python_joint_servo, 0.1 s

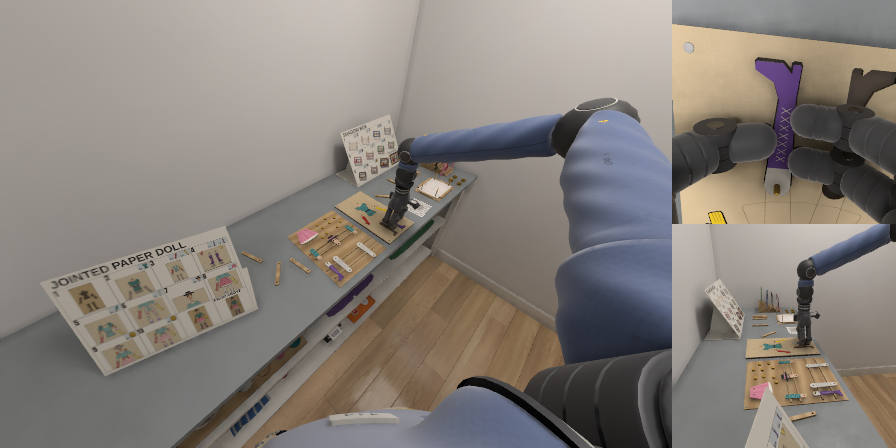R joints 98 49 -122 87 -65 6 6, 811 -458 8, 0 -1 -100, -54 84 0, 7, tips 0 -16 159, 15 13 160, -15 14 160. Torso joints 713. Base. Camera 137 -26 729, 70 -16 -69, -22 -97 0
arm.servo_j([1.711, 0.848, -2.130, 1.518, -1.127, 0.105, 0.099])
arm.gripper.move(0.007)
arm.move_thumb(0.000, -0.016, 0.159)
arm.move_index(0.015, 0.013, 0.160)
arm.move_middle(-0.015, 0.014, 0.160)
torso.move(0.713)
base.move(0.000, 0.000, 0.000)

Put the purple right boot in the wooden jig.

arm.gripper.move(0.006)
